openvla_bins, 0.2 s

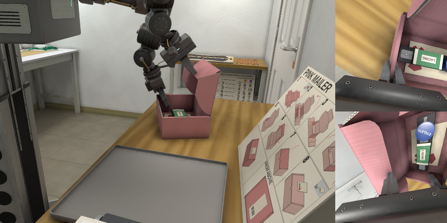R 88 -143 919, 57 65 50, -79 59 13, 0. L -5 -36 1069, 39 84 36, 11 35 -93, 9. Base. Camera 383, 3 -94 -35

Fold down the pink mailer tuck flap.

119 113 121 124 118 154 0 128 128 128 128 128 128 0 128 128 128
